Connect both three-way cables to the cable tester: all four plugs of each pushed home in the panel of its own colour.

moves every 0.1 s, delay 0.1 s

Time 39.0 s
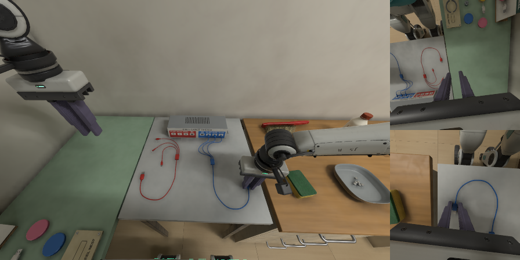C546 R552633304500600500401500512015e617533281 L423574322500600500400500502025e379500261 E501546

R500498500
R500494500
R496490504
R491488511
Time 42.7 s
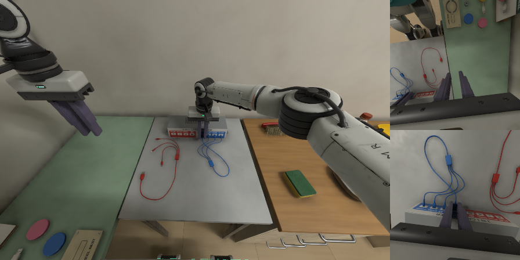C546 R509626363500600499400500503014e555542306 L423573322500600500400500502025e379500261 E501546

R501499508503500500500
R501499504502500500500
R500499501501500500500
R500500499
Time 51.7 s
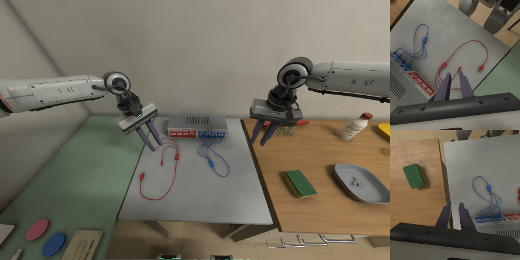C546 R561601334500600500404500527025e614522282 L460609336523597489431508428025e392531291 E501546

L480499515506506511500
L484498513505505509500
L487498510504504507500e505490502
L491498507503502505500e504493502
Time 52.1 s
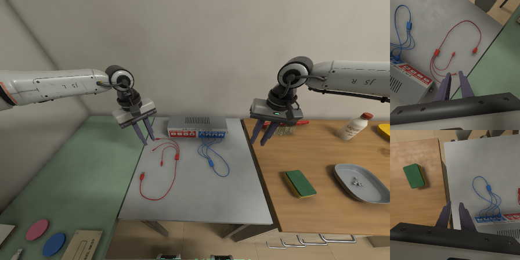C546 R561601334500600500404500527025e614522282 L451609343505600497423502436025e395528293 E501546

L495498504502501503500
hold
hold
hold
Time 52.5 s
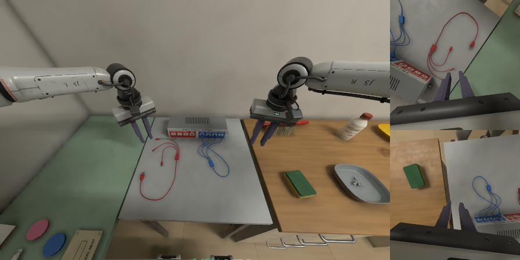C546 R561601334500600500404500527025e614522282 L449609345500600500422500438025e396527293 E501546

L502504506500495500500
L503509513500488500500
L505514521500476500500
L506517528500464500500
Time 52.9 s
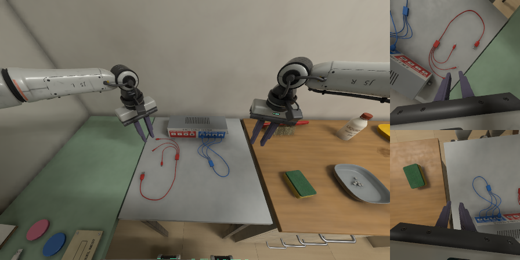C546 R561601334500600500404500527025e614522282 L449610348500600500427500431025e398528295 E501546

L506520530500457500500
L505520528501457500500
L505520523501463501500
L504519518501471500500
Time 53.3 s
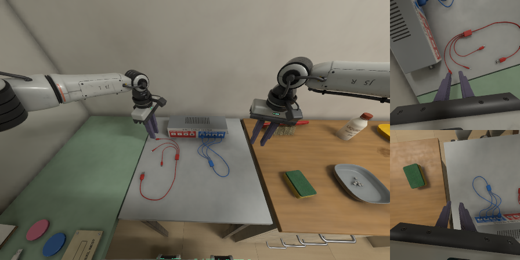C546 R561601334500600500404500527025e614522282 L452620361500600500486500401025e409533301 E501546

L502516511501482500500
L501511506501491500500
L501506502
L500502501500499500500
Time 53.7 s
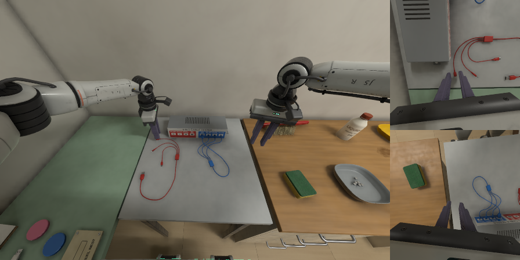C546 R561601334500600500404500527025e614522282 L453626365500600500510500401025e415538304 E501546

L499500500
hold
hold
hold
L500505500
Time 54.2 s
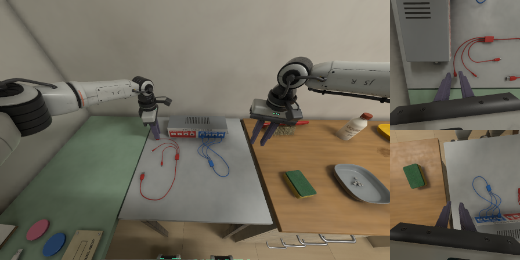C546 R561601334500600500404500527025e614522282 L453626366500600500511500401025e415538304 E501546

L500511500
L501515500
L501515500e504505501
L500511500
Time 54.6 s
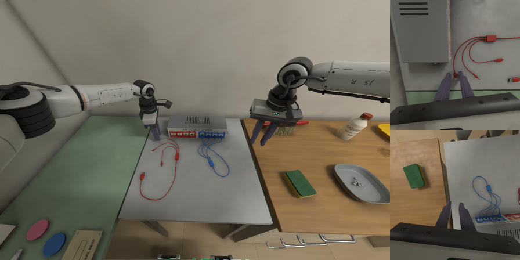C546 R561601334500600500404500527025e614522282 L453630366500600500511500401025e416541304 E501546

L500506500
hold
hold
hold
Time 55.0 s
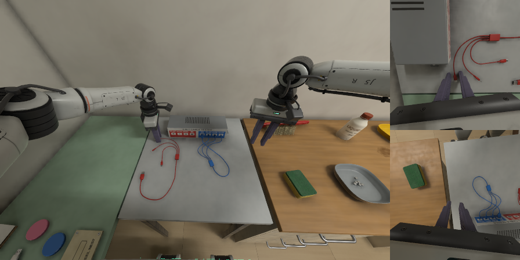C546 R561601334500600500404500527025e614522282 L453633366500600500511500401025e417541304 E501546

L500501500500500500475
hold
hold
hold
hold
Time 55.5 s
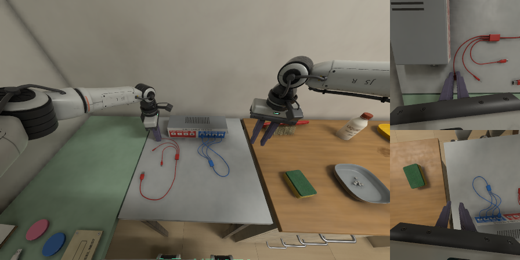C546 R561601334500600500404500527025e614522282 L453633366500600500511500401010e417541304 E501546

hold
L500499500
L500495500
L504489498500503500500
L510485493500510500500
L518485488500522500500
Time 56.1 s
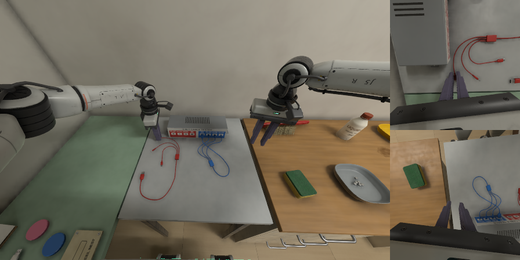C546 R561601334500600500404500527025e614522282 L455630365500600500507500400010e416540304 E501546

L525487484500535500500
L528490484500545500500
L528494485499549500500
L528496488499550500500
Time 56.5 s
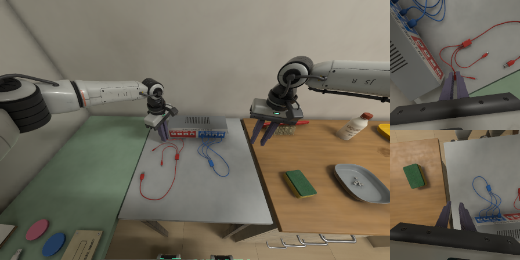C546 R561601334500600500404500527025e614522282 L465625358500600500452500412010e416536304 E501546

L529499489499550500500e515500504
L530500492500549500500e517500504
L532501496500546500500e523502505
L531503503500537500500
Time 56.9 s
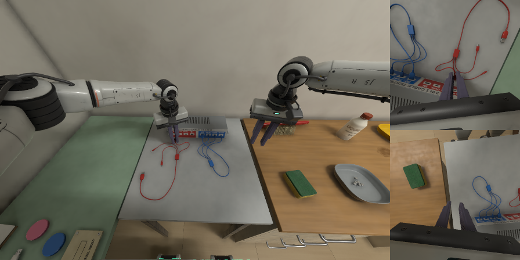C546 R561601334500600500404500527025e614522282 L478624354500600500405500469010e423536306 E501546

L527504511500526500500
L518503514500515499500
L509502512
L502501509501501500500
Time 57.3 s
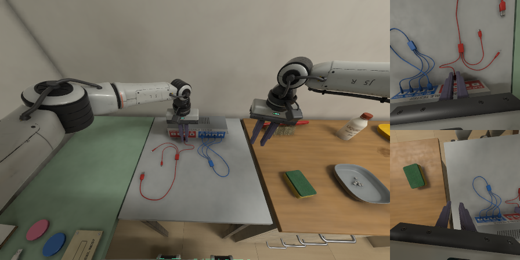C546 R561601334500600500404500527025e614522282 L488626358500600499400500503010e435540308 E501546

hold
hold
L500500500
hold
L500500501
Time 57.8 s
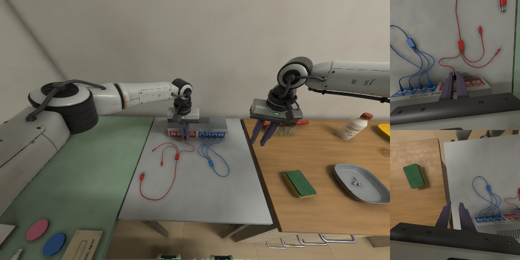C546 R561601334500600500404500527025e614522282 L489626360500600500400500503010e437541308 E501546

L500500504
L500500505
L501500505
L501500505
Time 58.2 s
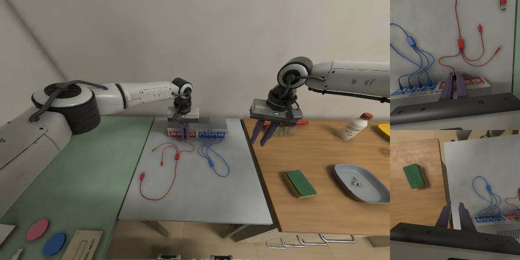C546 R561601334500600500404500527025e614522282 L488626361500600500400500503010e439541308 E501546

L500499507502500500500
L499499508
L499499511503500500500
L499498513
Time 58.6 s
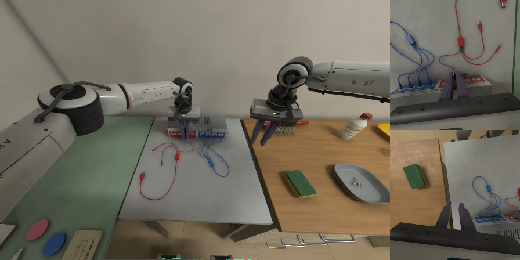C546 R561601334500600500404500527025e614522282 L489626363500600500400500503010e441542308 E501546

L498498513504500500500
L498498512
hold
L499498510503499500500
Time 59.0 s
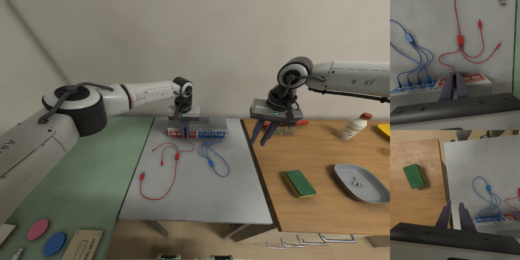C545 R561601334500600500404500527025e614522283 L489626364500600500400500504010e442542308 E501546

L499499506502499500500
L499499502501500499500
L500500500
L500500499500500500500
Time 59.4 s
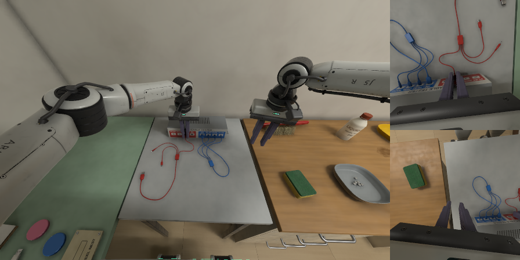C546 R561601334500600500404500527025e614522282 L489626364500600500400500503010e441542308 E501546

hold
hold
hold
hold
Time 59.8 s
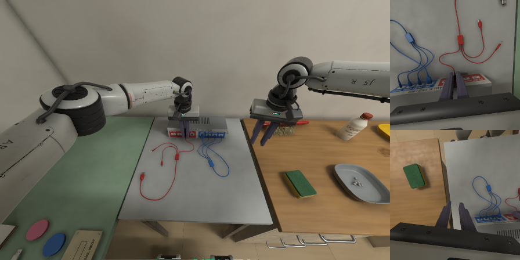C546 R561601334500600500404500527025e614522282 L489626364500600500400500503010e441542308 E501546

L500500499500500500516
hold
hold
hold
L500497500
